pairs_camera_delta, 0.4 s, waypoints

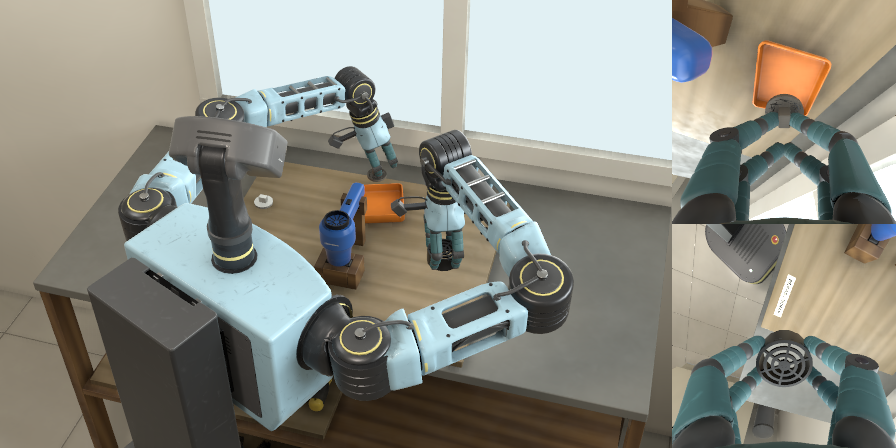R 192 50 1757, 5 75 66, -7 -66 75, 38, tips 20 -27 130, 19 28 131, -19 28 131, -19 -28 131. L 105 -127 2120, 31 67 67, -25 -62 74, 6, tips 19 11 130, 19 -11 130, -19 -6 128, -19 6 128. Base. Camera 1444, -5 -75 -66

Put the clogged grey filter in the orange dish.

R: position x=+0 y=+0 z=+0 grip=-15 thumb thumb_x=-1 thumb_y=+23 thumb_z=-9 index index_x=+2 index_y=-39 index_z=-18 middle middle_x=+2 middle_y=-39 middle_z=-19 ring ring_x=+2 ring_y=+39 ring_z=-19 | L: position x=+0 y=+32 z=+36 rotation rx=+0.1 ry=-3.3 rz=-3.1 grip=-6 thumb thumb_x=+0 thumb_y=-8 thumb_z=-3 index index_x=+0 index_y=+15 index_z=-7 middle middle_x=+0 middle_y=+9 middle_z=-4 ring ring_x=+0 ring_y=-9 ring_z=-4 | base forward=+0 left=+0 turn_left=+0.0
